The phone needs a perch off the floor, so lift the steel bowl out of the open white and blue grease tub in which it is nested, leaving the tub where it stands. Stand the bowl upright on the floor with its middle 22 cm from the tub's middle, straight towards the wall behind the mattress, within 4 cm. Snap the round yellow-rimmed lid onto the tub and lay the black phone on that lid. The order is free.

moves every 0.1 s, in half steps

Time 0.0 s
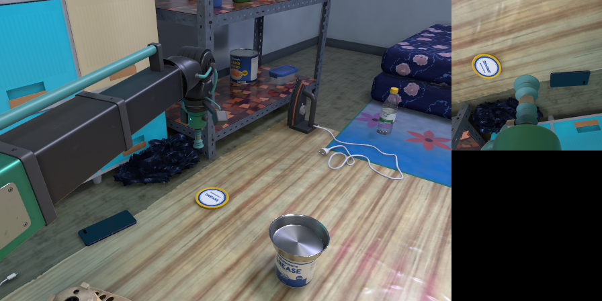C530 R483599430500600500433500426040e472552407

hold
R508510496500502500500
R523528492500508500500
R538548485500516500500
R549564478500522500500
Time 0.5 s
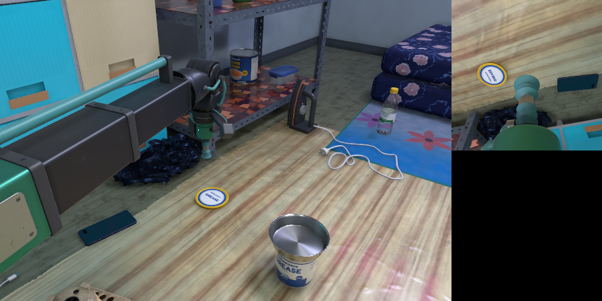C530 R489607427500600500427500431040e476557406

R559570475500526500500
R560574476500528500500
R562574475500528500500
R563572473500528500500
R564568472500528500500
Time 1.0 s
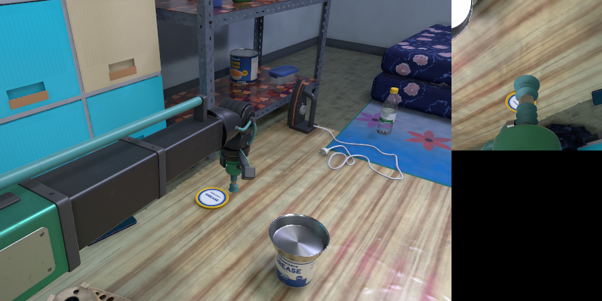C530 R506626420500600500412500452040e491574400

R569564471500528500500
R572556470500526500500
R576552468500526497500
R580546466500526497500
R583540465500528500500
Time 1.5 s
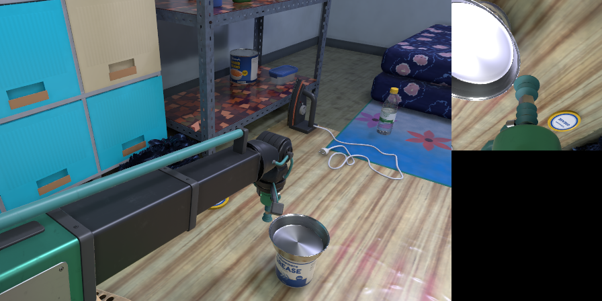C530 R526641411500600500403500476040e508587393

R573530468500524500500
R558520477500520500500
R534510487500512500500
R515504493
hold
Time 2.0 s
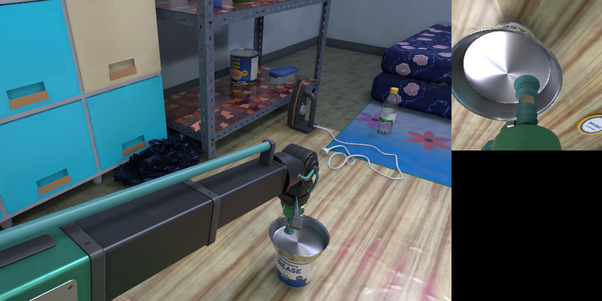C530 R537645407500600500401500488040e520592389

hold
hold
R516510516500500500460
R531522529
R537540534
R534554529
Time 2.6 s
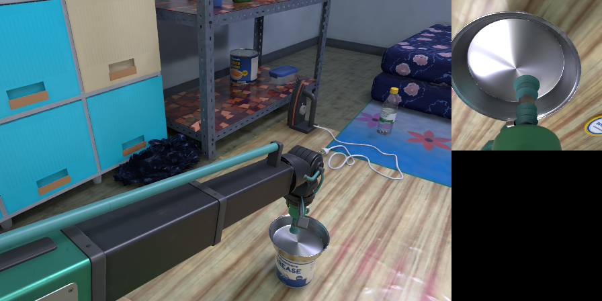C530 R542649412500600500401500488000e525596394

R522558518
R508548506
R500536500
R500522500
R500510500
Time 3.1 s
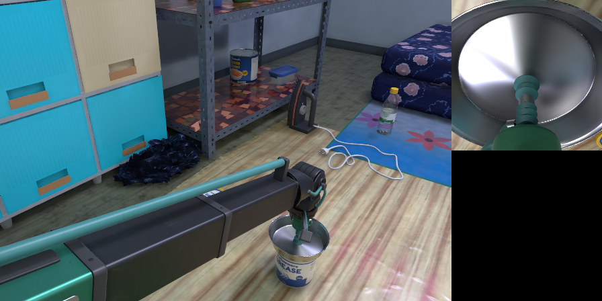C530 R545660414500600500401500488000e528606396

R500508500
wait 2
R500484500
R500462503
R512446514
R520450524
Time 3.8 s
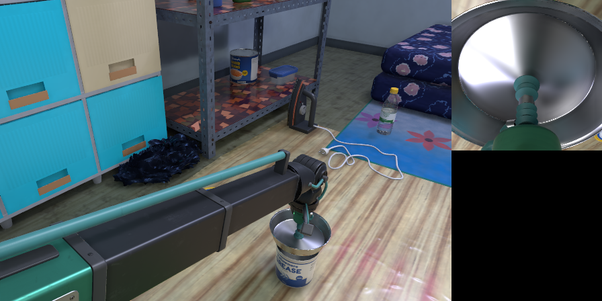C530 R546654415500600500401500488000e529601397

R516466519
hold
hold
hold
R518498520
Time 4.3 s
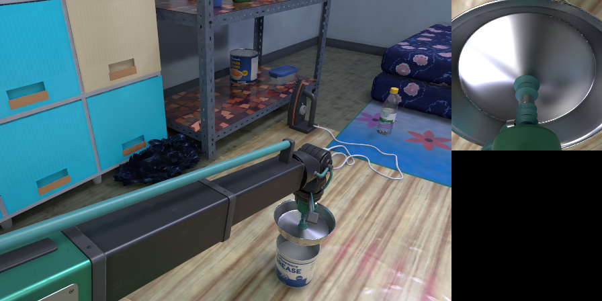C530 R548650418500600500401500488000e531597399

R537498541
R555498561
R563498571
R569502575
R570508578
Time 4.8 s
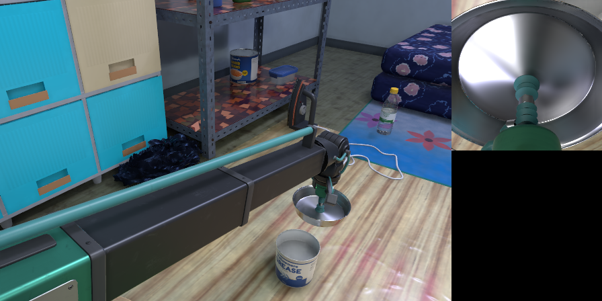C530 R564651435500600500401500488000e546598415

R568520574
R564534572
R557554562
R544570548
R530588533
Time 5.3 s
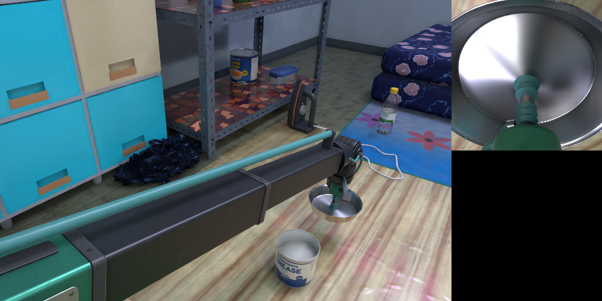C530 R579665452500600500401500488000e562609433

R518592520
R508586510
R502562504
R500544500
R500526500
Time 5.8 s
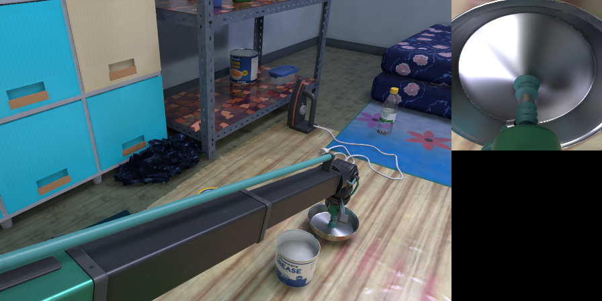C530 R580683454500600500401500488000e564628436

R500512500
R500508500500500500530
hold
hold
hold
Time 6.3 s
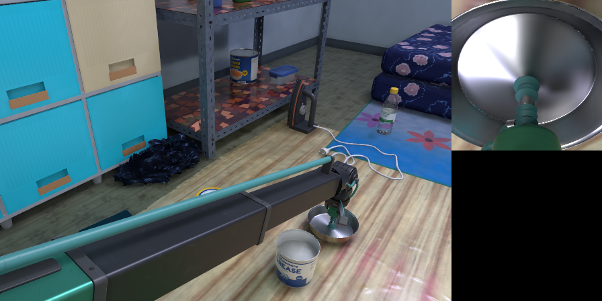C530 R580685454500600500401500488040e564630436

R500502500
hold
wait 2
R500474500500506500500
R497446500500512500500
R485422504500516500500
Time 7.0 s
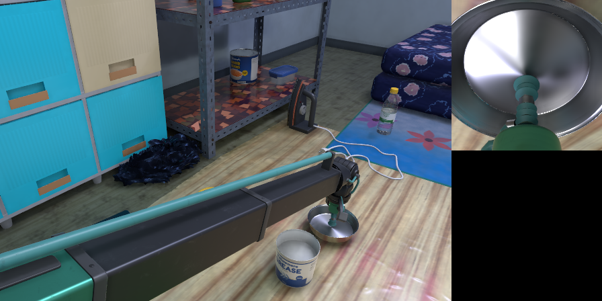C530 R580681454500600500400500491040e564625436

R468414511500520500500
R441432522500524500500
R419464529500524500500
R404484533500524500500
R403494534500524500500
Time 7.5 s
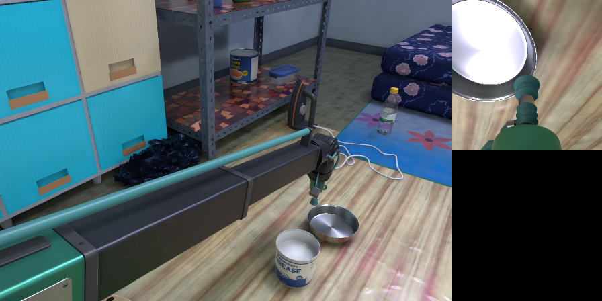C530 R563665460500600500401500513040e548612441

R403500534500524500500
R401502533500524500500
R401502533500522500500
R401500533500522500500
R400500535500524500500
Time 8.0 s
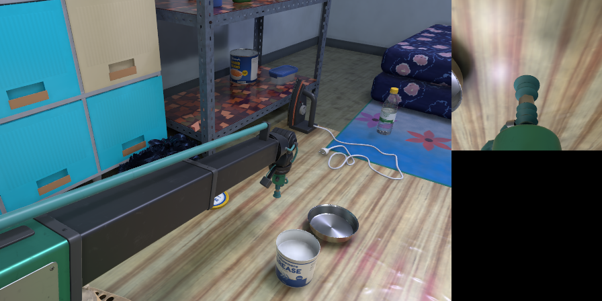C530 R539666468501600500405501532040e523612448

R403504534499524502500
R400506535499524502500
R403508534500524500500
R400512535502524501500
R404518533502522501500
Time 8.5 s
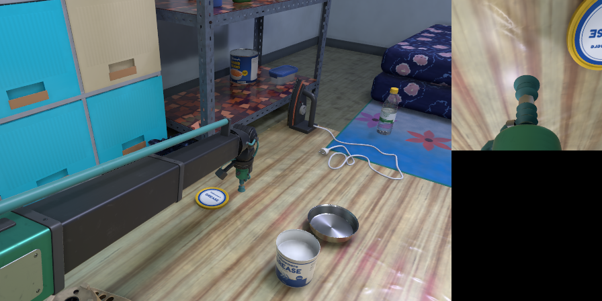C530 R510668478500600500416500554040e499613457

R405522534500522500500
R409524532500522500500
R428520526500520500500
R450514516500514500500
R476508510
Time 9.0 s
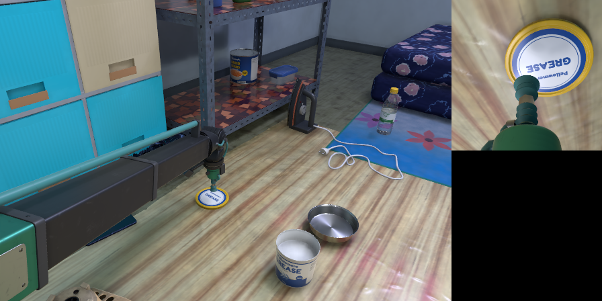C530 R489673486500600500427501569040e480618463

hold
hold
hold
R499518519500500500460
R499540536
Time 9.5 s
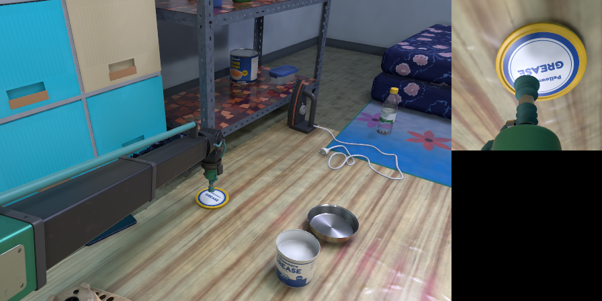C530 R488676489500600500428500569040e479620465

R500554534
R502552521
R501540508
R500526503
R500512500
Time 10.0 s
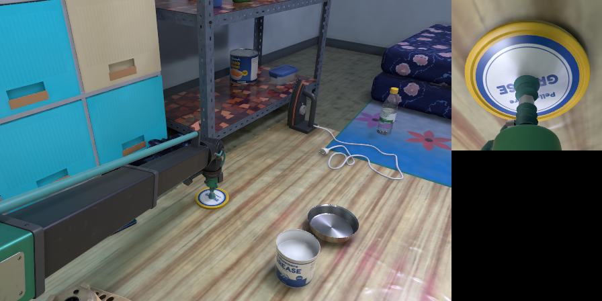C530 R488686493500600500428500569000e480630471

R500506500
hold
hold
R500482500
R502456497
R515436479
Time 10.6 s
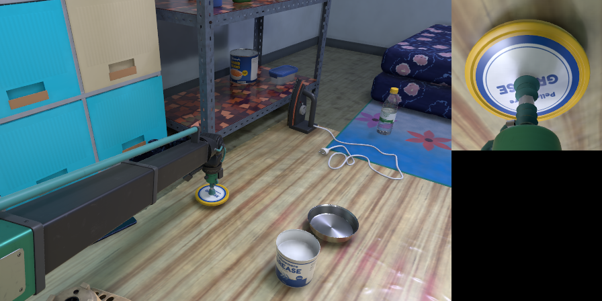C530 R489680492500600500428500569000e480626470

R528438461
R522462469
R508486489
hold
hold
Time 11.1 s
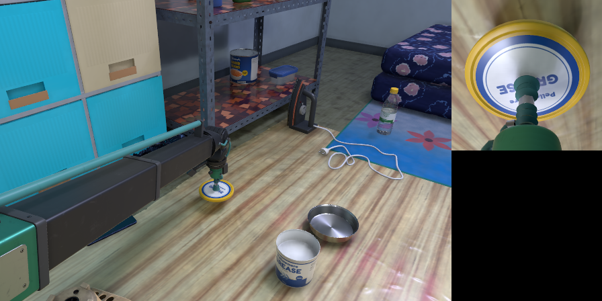C530 R492673487500600500428500569000e483619465

R514488480
R529476459
R540466440
R545462429
R551458421
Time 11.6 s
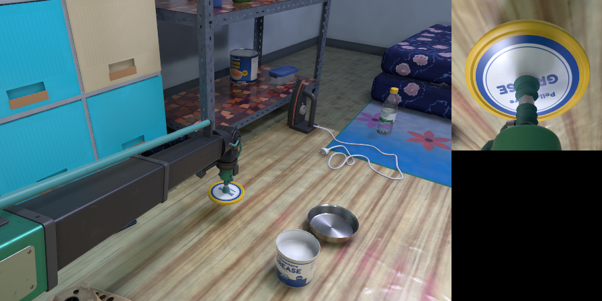C530 R500667475500600500428500569000e490612453

R550460425
R551458424
R551460424
R553464420
R555472419
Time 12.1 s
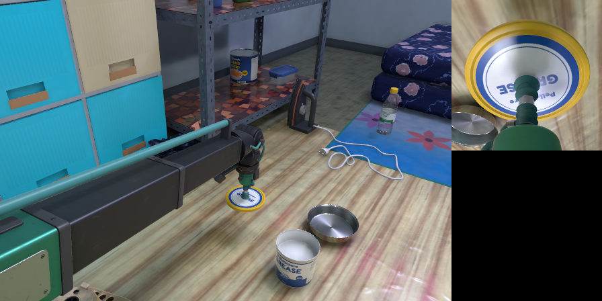C530 R515655452500600500428500569000e501602433

R556480417
R556486417
R555492414
R554498416
R548502428
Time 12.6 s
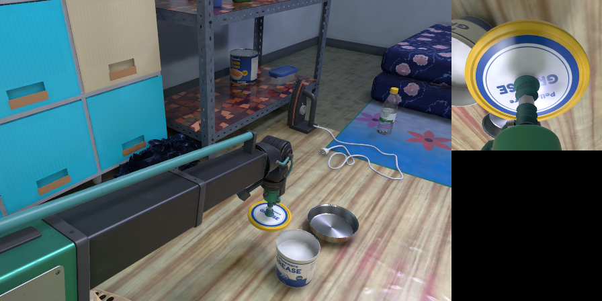C530 R528653432500600500428500569000e514599412

R540502443
R528502461
R517502475
R506500487
R503500495
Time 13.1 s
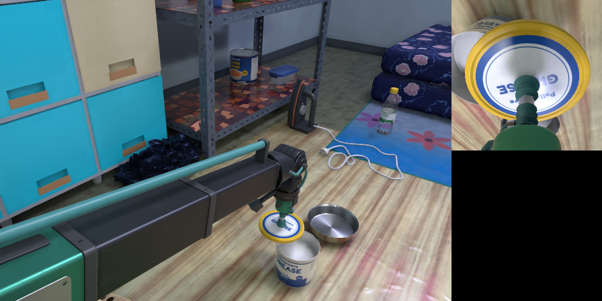C530 R535653422500600500428500569000e519599403

R501500498
hold
hold
R512502489
R523504477
R536506466
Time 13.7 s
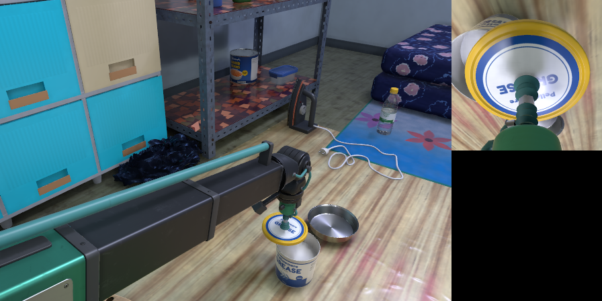C530 R538654419500600500428500569000e522600401

R539508462
R531510470
R520512482
R510510492
R505510496
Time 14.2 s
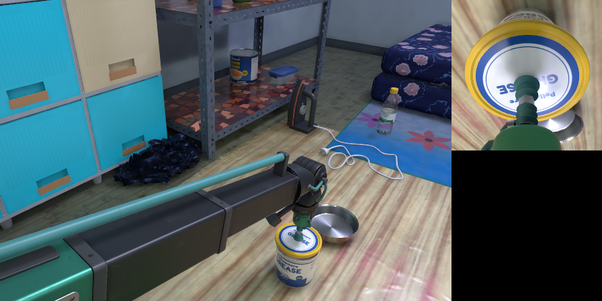C530 R545656413500600500428500569000e528602395

R501516498
R500524500
R499528502
R500530500
R500536500
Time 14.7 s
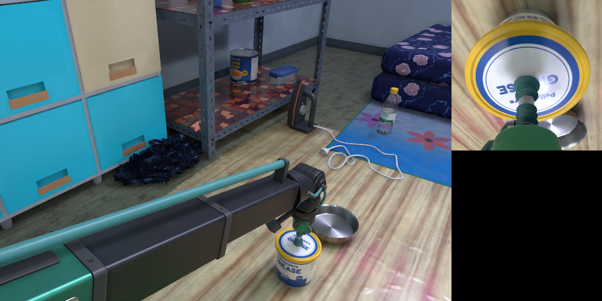C530 R545661413501600500428500569000e528607395

R500546500
R500538500
hold
hold
R498518499
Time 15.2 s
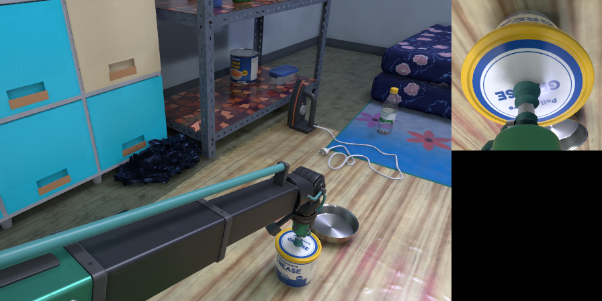C530 R545663413501600500428500569000e528609395

R498504499
R498498499
R498494499
hold
R500494500
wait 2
R500498500
